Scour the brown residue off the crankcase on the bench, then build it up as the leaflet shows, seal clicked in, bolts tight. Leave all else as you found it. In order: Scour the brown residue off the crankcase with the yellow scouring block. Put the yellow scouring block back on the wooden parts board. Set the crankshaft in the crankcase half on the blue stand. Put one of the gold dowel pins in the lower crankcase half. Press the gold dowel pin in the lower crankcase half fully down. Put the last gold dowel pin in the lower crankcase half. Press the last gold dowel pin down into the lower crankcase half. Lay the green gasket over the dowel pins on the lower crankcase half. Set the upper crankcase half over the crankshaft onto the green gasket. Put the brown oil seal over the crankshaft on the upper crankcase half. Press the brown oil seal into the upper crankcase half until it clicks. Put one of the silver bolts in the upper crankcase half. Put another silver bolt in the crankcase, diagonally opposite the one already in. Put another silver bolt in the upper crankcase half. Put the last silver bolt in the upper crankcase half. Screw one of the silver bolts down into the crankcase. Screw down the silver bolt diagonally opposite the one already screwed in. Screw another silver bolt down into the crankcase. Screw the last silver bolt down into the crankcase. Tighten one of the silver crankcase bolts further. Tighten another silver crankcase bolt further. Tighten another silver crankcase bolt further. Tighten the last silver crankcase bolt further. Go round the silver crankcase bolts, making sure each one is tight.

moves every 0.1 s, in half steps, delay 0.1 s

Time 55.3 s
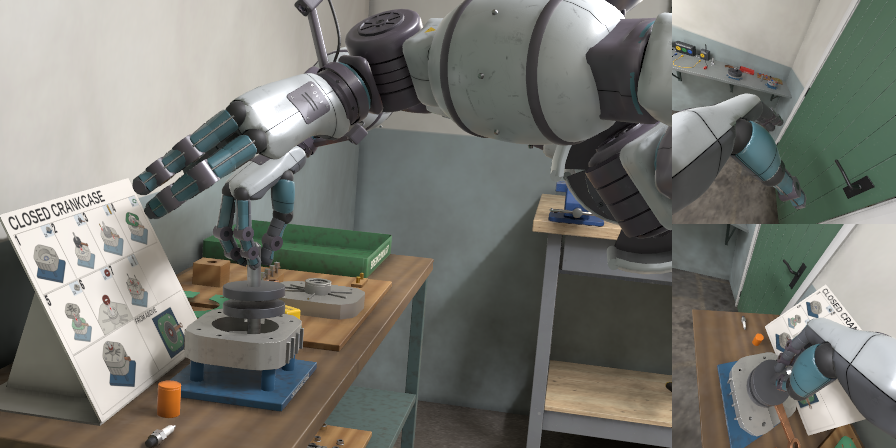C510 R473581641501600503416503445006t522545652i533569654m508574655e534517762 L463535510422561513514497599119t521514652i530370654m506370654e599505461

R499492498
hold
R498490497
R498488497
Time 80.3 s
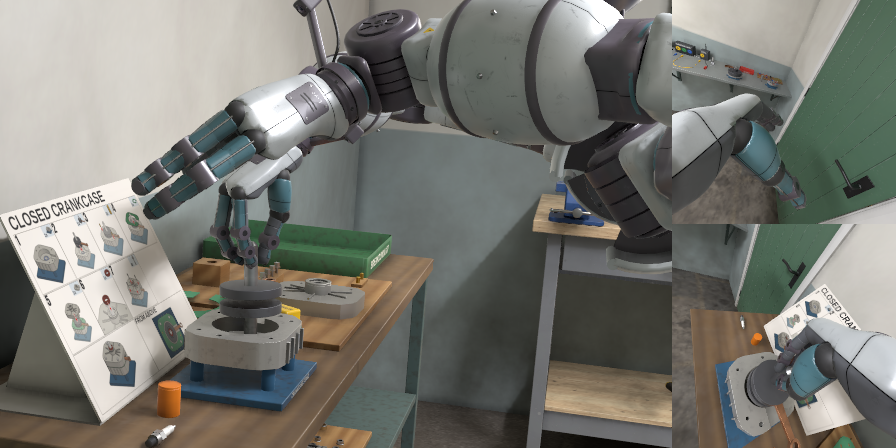C510 R472580641502600503416503445006t522545652i533569654m508574655e534523763 L462535510422561513514497599119t521514652i530370654m506370654e599505461

hold
R502494499
R503492498
R503490498
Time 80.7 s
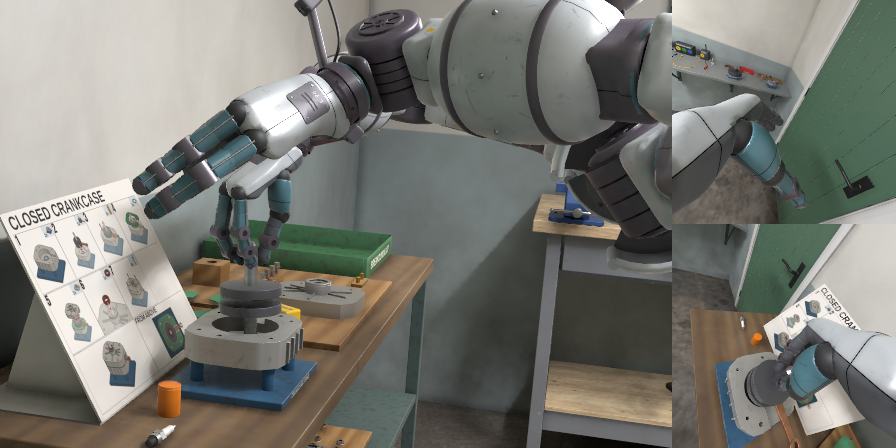C510 R472581641502600503416503445006t522545652i533569654m508574655e534523763 L462535510422561513514497599119t521514652i530370654m506370654e599505461

hold
R501488497
R502488495
hold
R503486496
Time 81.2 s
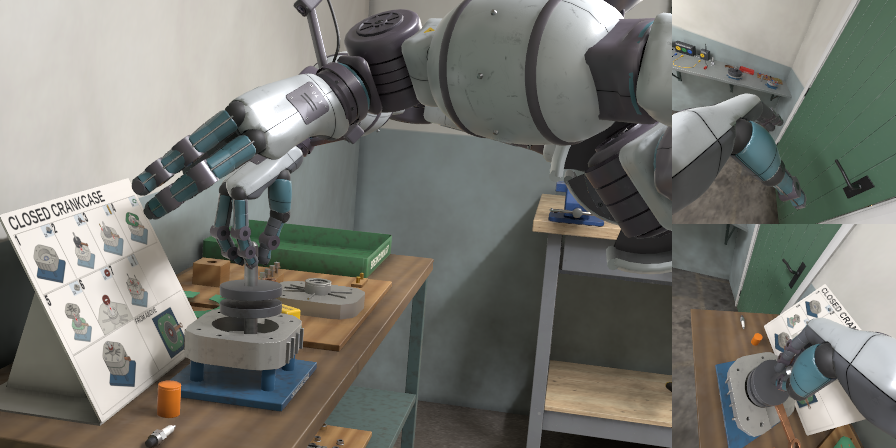C510 R472580641502600503416503445006t522545652i533569654m508574655e533523762 L462535510422561513514497599119t521514652i530370654m506370654e599505461

R501486497
R501488497
R502492499
R502494499
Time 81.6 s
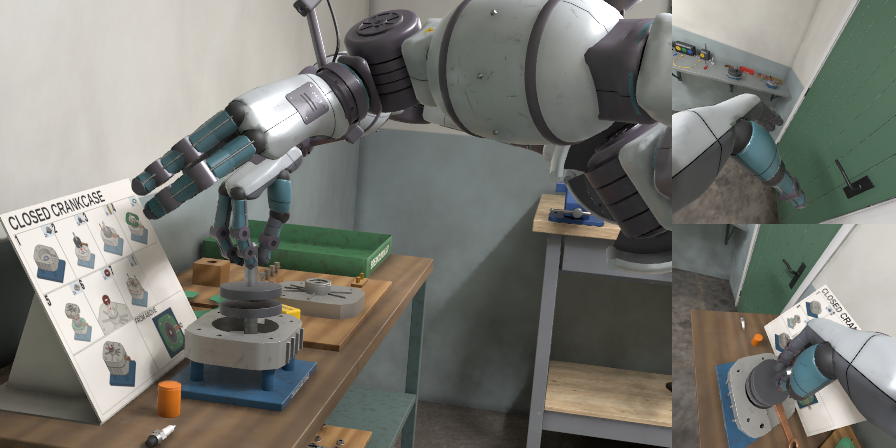C510 R472580640502600503416503445006t522545652i533569654m508574655e533523762 L462535510422561513514497599119t521514652i530370654m506370654e599505461

R503496501
R503496501
R503494501
R502492499
R499492498
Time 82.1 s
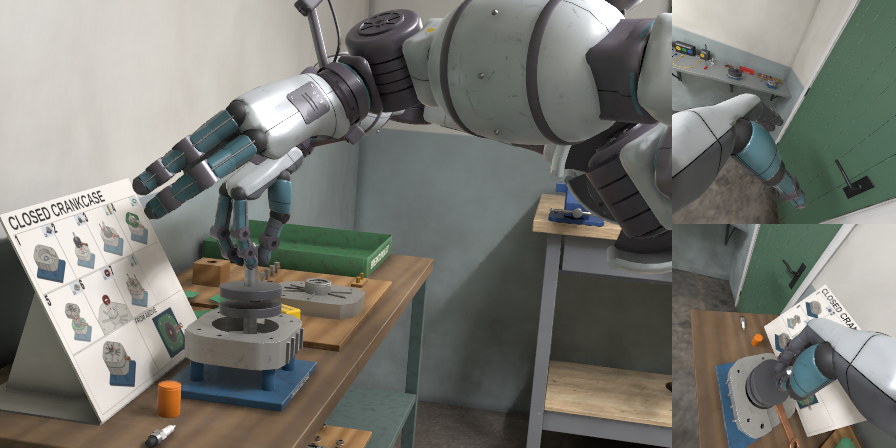C510 R472581640501600503416503445006t522545652i533569654m508574655e533523762 L463535510422561513514497599119t521514652i530370654m506370654e599505461

R497490499
R497488499
R501488497
R501486497
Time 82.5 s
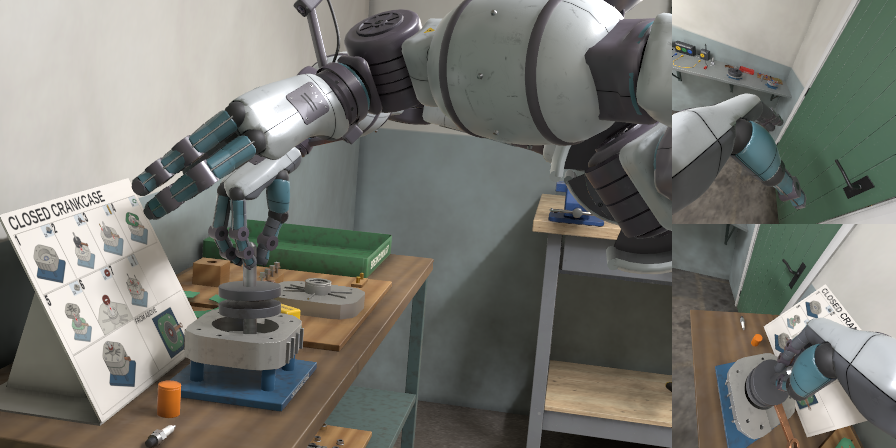C510 R472581640502600503416503445006t522545652i533569654m508574655e533523762 L462535510422561513514497599119t521514652i530370654m506370654e599505461

R499486498
R499488498
R502492499
R503494498
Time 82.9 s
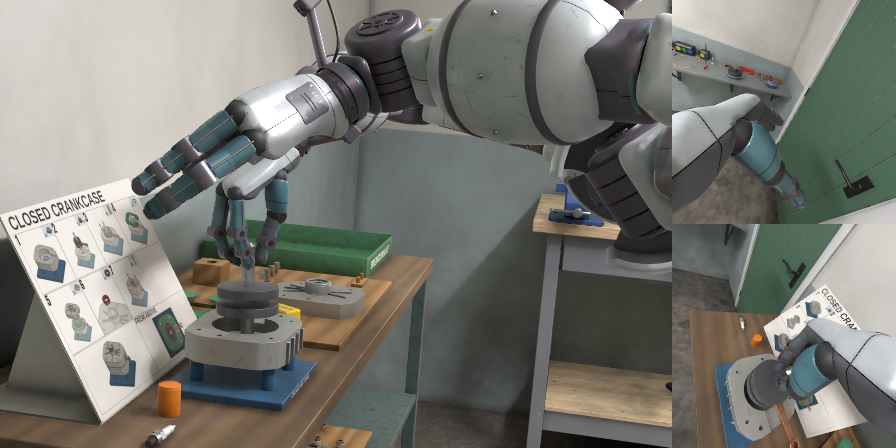C510 R471581640502600503416503445006t522545652i533569654m508574655e532523761 L462535510422561513514497599119t521514652i530370654m506370654e599505461

R503496501
R503494501
R502492499
R500490500
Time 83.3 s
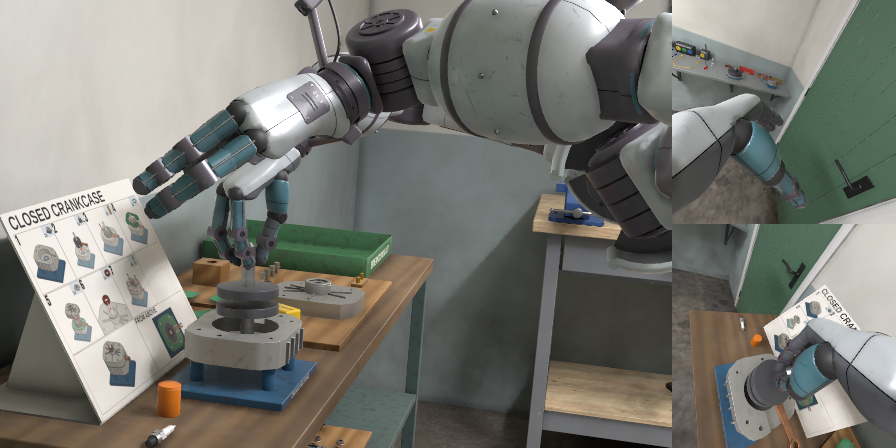C510 R471581640501600503416503445006t522545652i533569654m508574655e533524762 L463535510422561513514497599119t521514652i530370654m506370654e599505461

R497490499
R497488502
hold
R501488502
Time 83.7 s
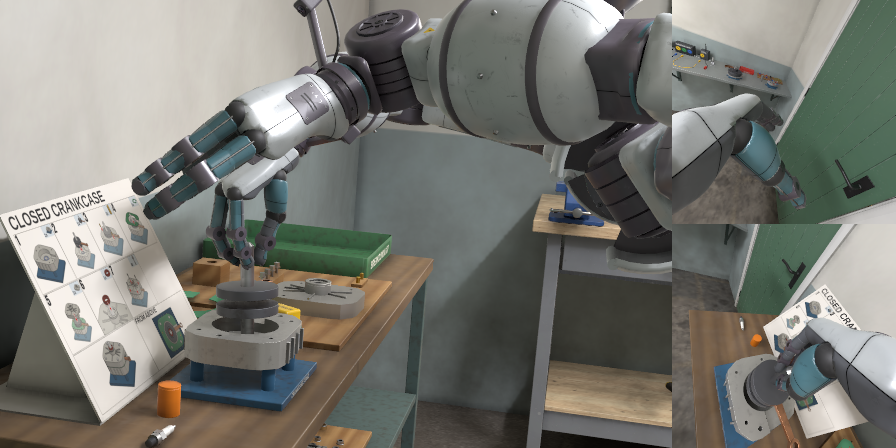C510 R471581640502600503416503445006t522545652i533569654m508574655e532524761 L462535510422561513514497599119t521514652i530370654m506370654e599505461

R501486502
hold
R501488502
R503492501
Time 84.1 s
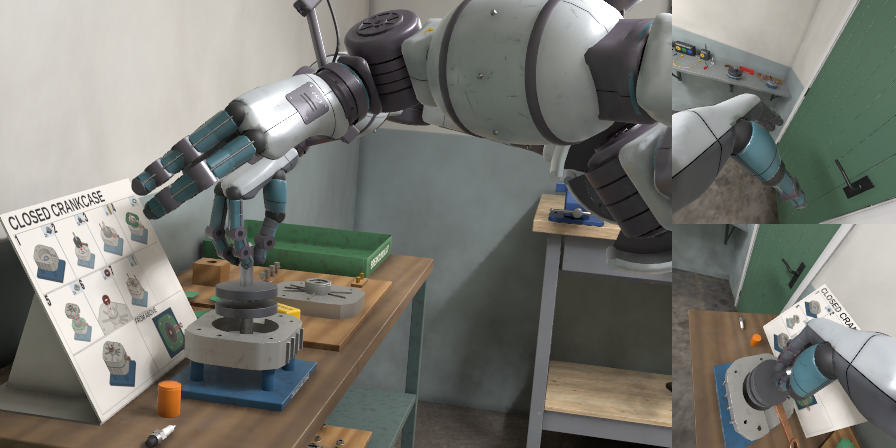C510 R471581641502600503416503445006t522545652i533569654m508574655e533524762 L462535510422561513514497599119t521514652i530370654m506370654e599505461

R503494501
R502496499
R502498499
hold
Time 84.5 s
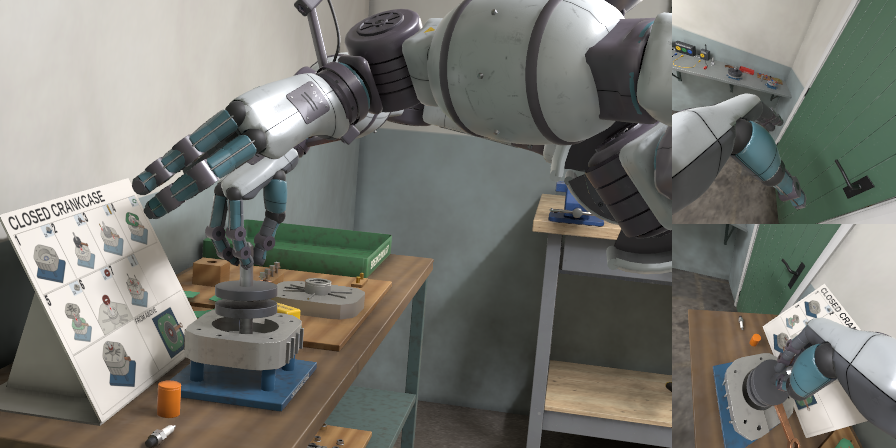C510 R471581641501600503416503445006t522545652i533569654m508574655e533524762 L463535510422561513514497599119t521514652i530370654m506370654e599505461

hold
R502496499
R502494499501500502500
hold
R501494502499500503500
hold
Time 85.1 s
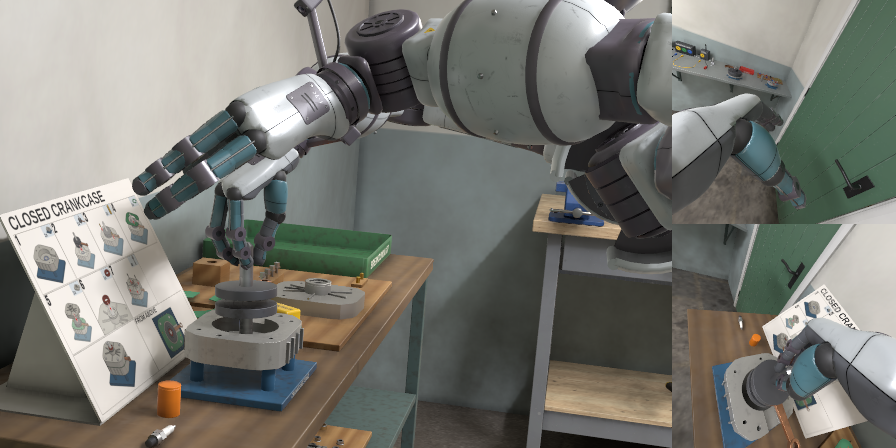C510 R471581641501600503416502445006t522545652i533569654m508574655e533524762 L462535510422561513514497599119t521514652i530370654m506370654e599505461

R503494501501500502500
R502492499
hold
hold
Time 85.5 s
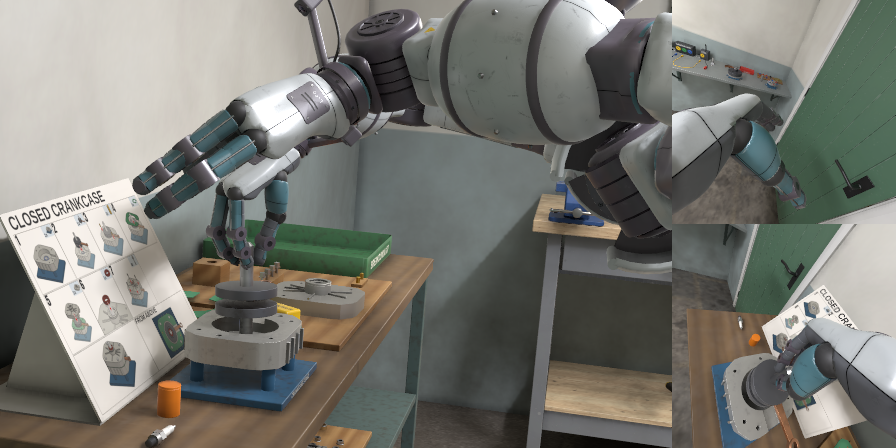C510 R471581641500600503416501445006t522545652i533569654m508574655e533524762 L462535510422561513514497599119t521514652i530370654m506370654e599505461

hold
R503492496
R502488499
hold
R501488502
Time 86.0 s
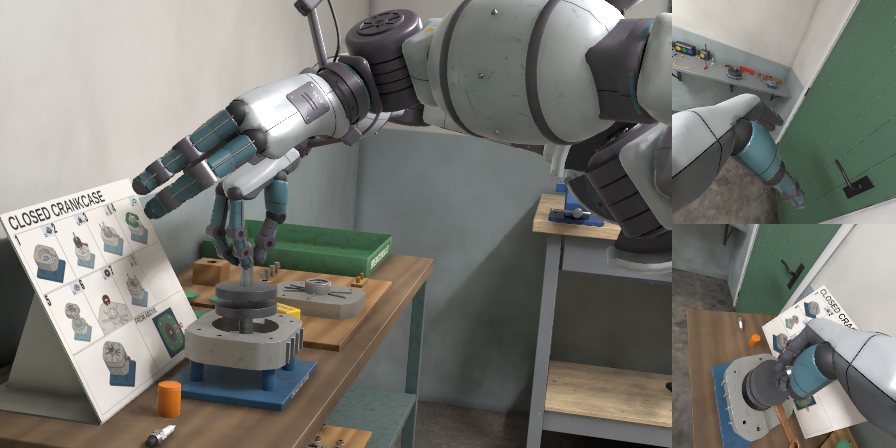C510 R471581641500600503416502445006t522545652i533569654m508574655e533524762 L462535510422561513514497599119t521514652i530370654m506370654e599505461

R504486503
R502486503
R501488502
R502492499
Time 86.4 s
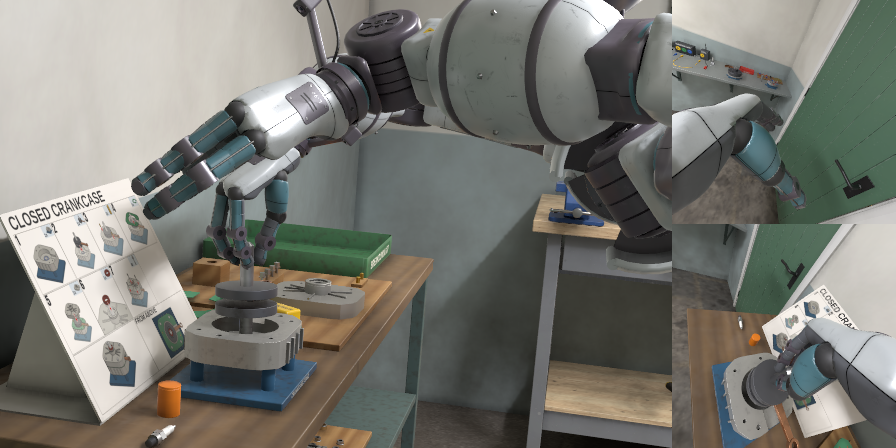C510 R471581641500600503416502445006t522545652i533569654m508574655e533524763 L462535510422561513514497599119t521514652i530370654m506370654e599505461

R503494498
R502494499
R500494500
R501496502
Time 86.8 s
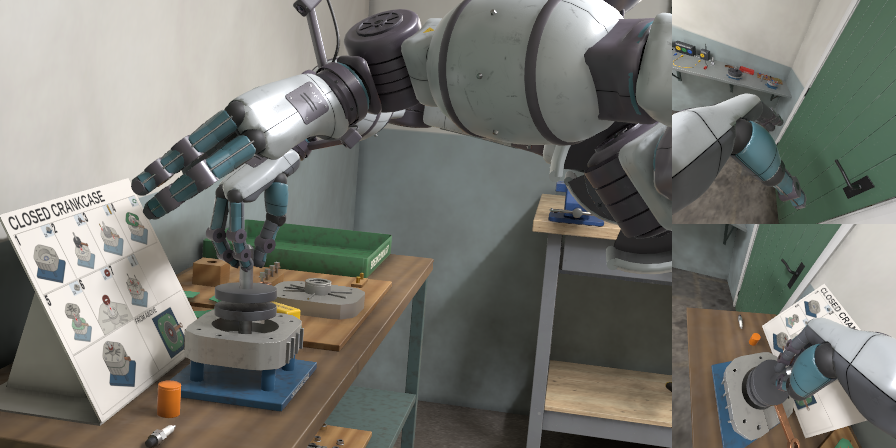C510 R471582641500600503416502445006t522545652i533569654m508574655e533525763 L462535510422561513514497599119t521514652i530370654m506370654e599505461

R503496501
R503496501
R502496499501500502500
R502498499
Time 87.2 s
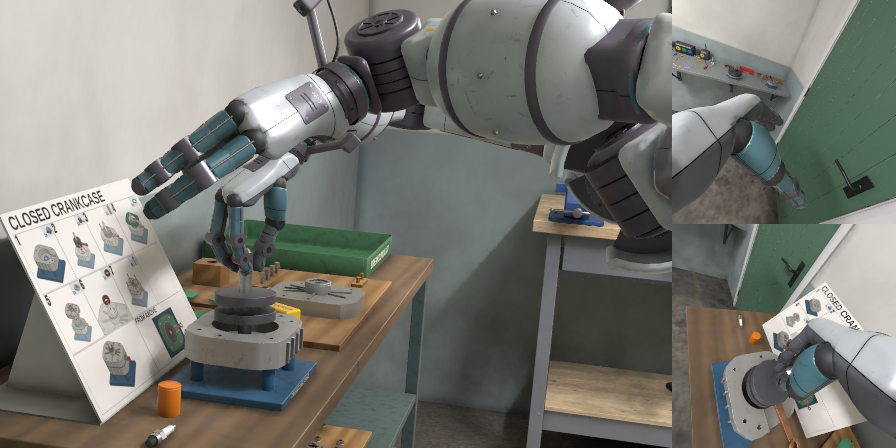C510 R470584642500600503416501445006t522545652i533569654m508574655e533526763 L462535510422561513514497599119t521514652i530370654m506370654e599505461

R502498499
R503498501
R503498501
R503498501
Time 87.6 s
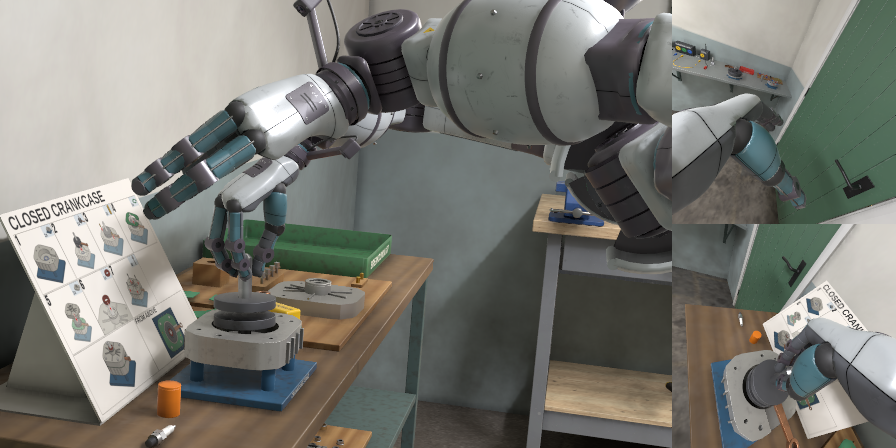C510 R470586642499600503416501445006t522545652i533569654m508574655e533527763 L462535510422561513514497599119t521514652i530370654m506370654e599505461

R502498499
R502496499
R502496499498500501500
R503496501
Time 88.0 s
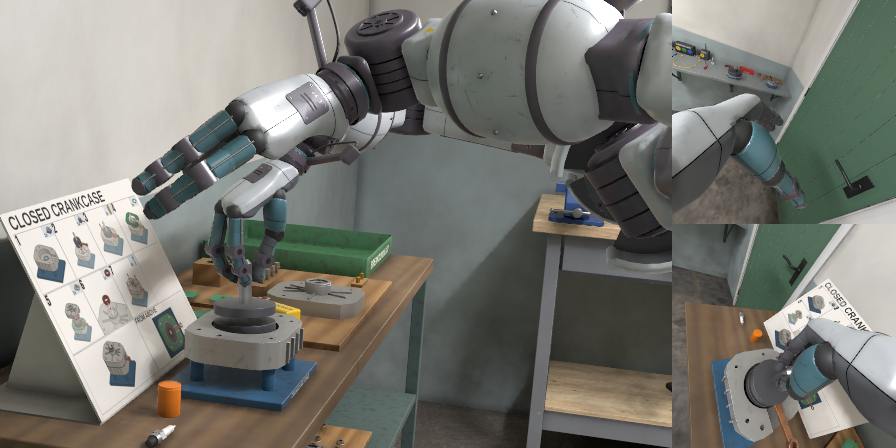C510 R470588642500600503416501445006t522545652i533569654m508574655e533529763 L462535510422561513514497599119t521514652i530370654m506370654e599505461

R503496501
R503496501
R502498499
R502498499500500500500
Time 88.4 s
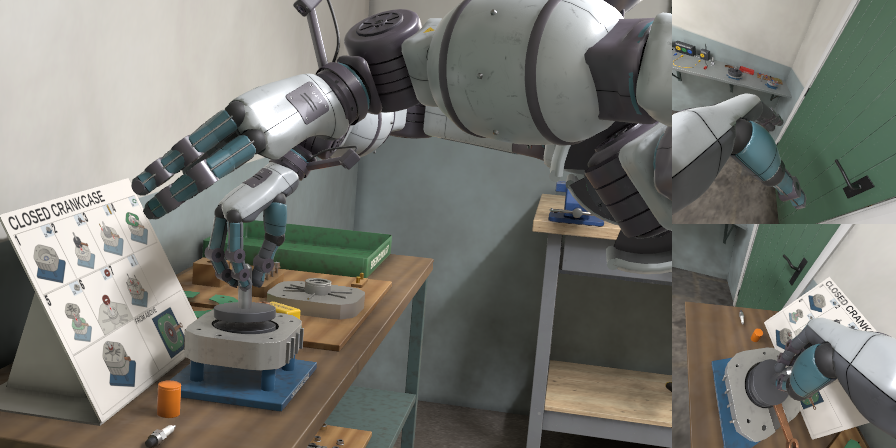C510 R470589642499600502416501445006t522545652i533569654m508574655e533530763 L462535510422561513514497599119t521514652i530370654m506370654e599505461

R502498499
R501498502
R501500502
hold
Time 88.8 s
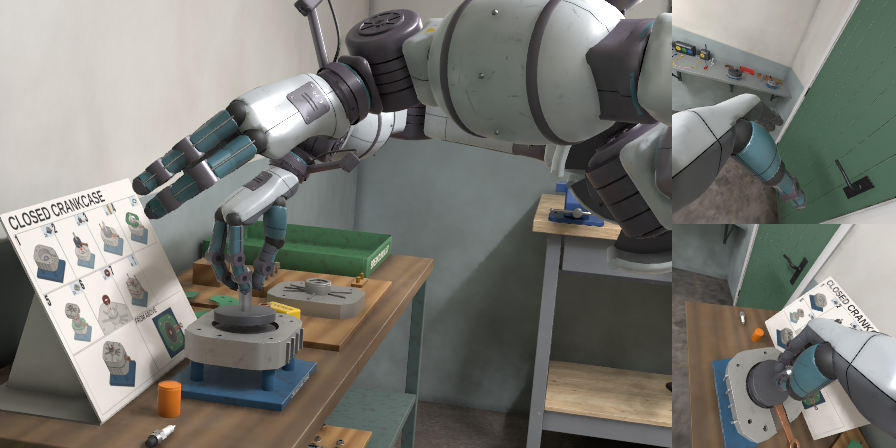C510 R471590641499600502416500445006t522545652i533569654m508574655e533531763 L463535510422561513514497599119t521514652i530370654m506370654e599505461

R503498501
hold
R501496502
hold
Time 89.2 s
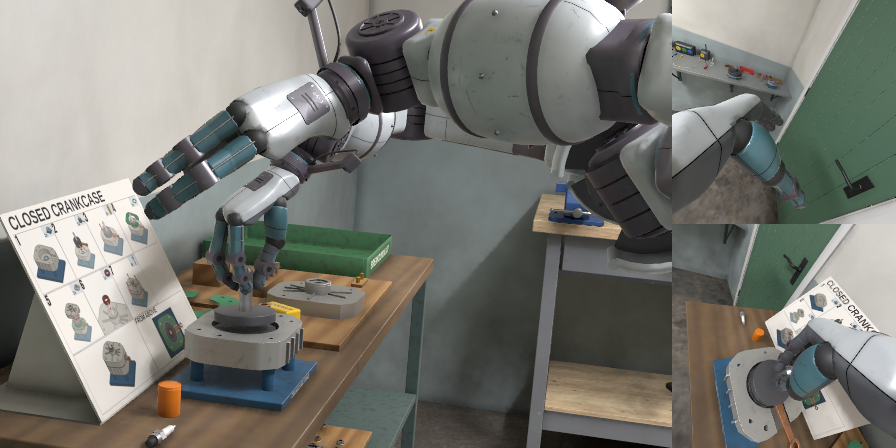C510 R471590641499600502416500445006t522545652i533569654m508574655e533531763 L463535510422561513514497599119t521514652i530370654m506370654e599505461

R500488500
hold
hold
hold
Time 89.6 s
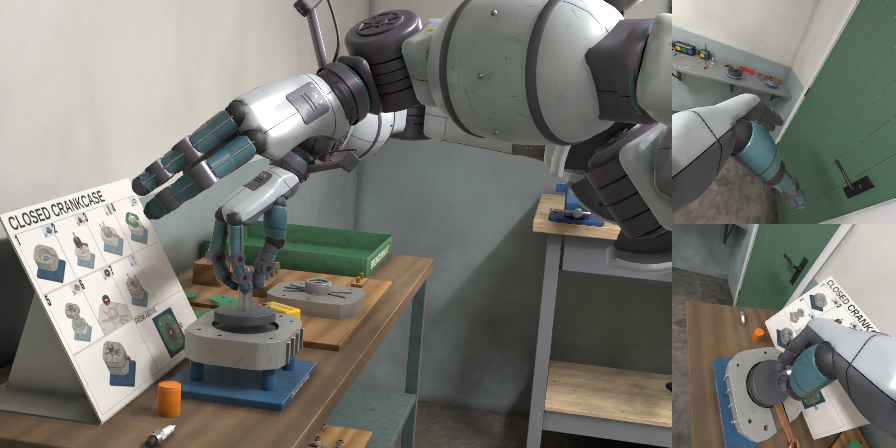C510 R471590641500600502416501445006t522545652i533569654m508574655e533531763 L462535510422561513514497599119t521514652i530370654m506370654e599505461

hold
R503496501
R502512499t503526490i497487495m500486494
Rt501509497i499496498m500495498
R501510502t500499500i500501500m500501500
hold
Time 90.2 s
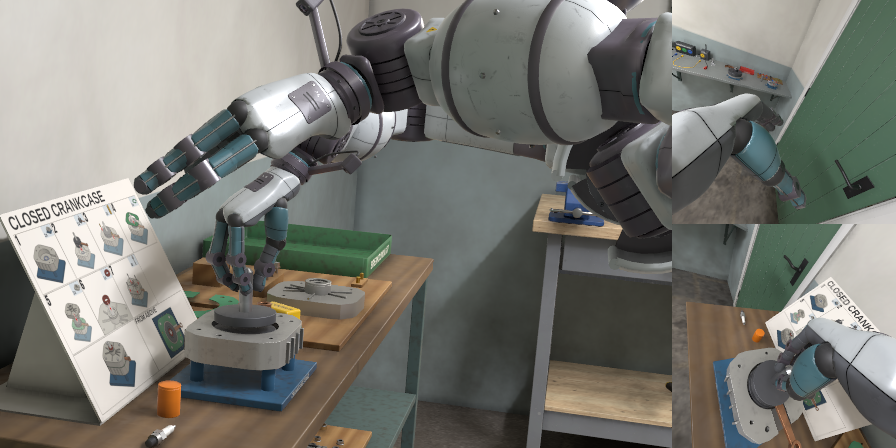C510 R471591641499600501416500445007t522545652i534569654m508574655e533532763 L463535510422561513514497599119t521514652i530370654m506370654e599505461

Rt499499500i500501500m500501500
Rm500501500
Rt499498500i499502500m500503500
Rt499494500i500509500m500506500
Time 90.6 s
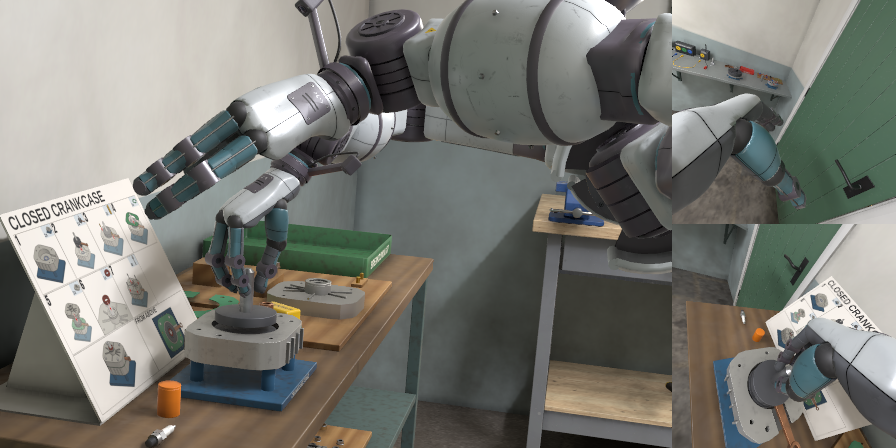C510 R471591641499600502416500445012t522541653i534571655m508575655e533532763 L463535510422561513514497599119t521514652i530370654m506370654e599505461

Rt499490500i500514499m501509500
Rt499490500i499515499m501509500
Rt500494500i500508500m501505500
Rt500498500i500501500
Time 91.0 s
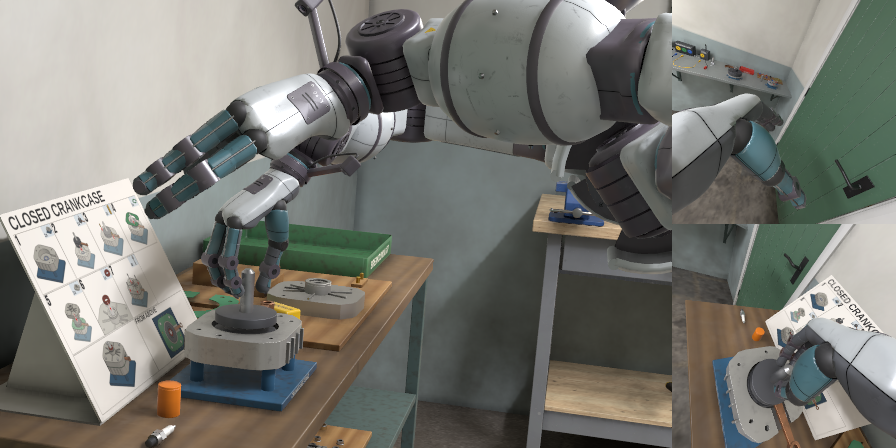C510 R471592641499600502416500445031t521533653i534585654m508584655e533532763 L463535510422561513514497599119t521514652i530370654m506370654e599505461

Rt500498500i500499500
R500490500t500495500i500503500m500504499
R500478500t500492500i500507500m500508499
R500468500t500490500i500510500m500510500
